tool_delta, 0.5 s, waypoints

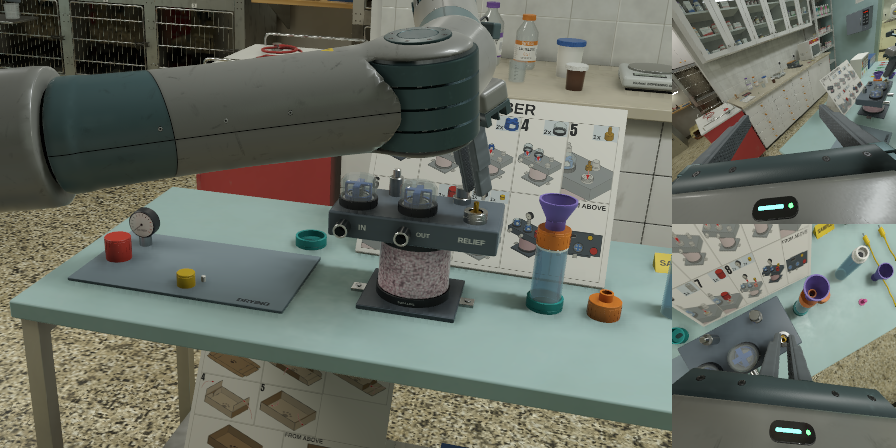R 211 366 1089, 28 94 21, 61 -1 -79, 12. L -517 132 1315, 81 20 55, 53 17 -83, 128. Base. Camera 575, 1 37 93, 100 -3 0

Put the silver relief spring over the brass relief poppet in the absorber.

R494500515500500500497 L500499500500500500500 B500500500
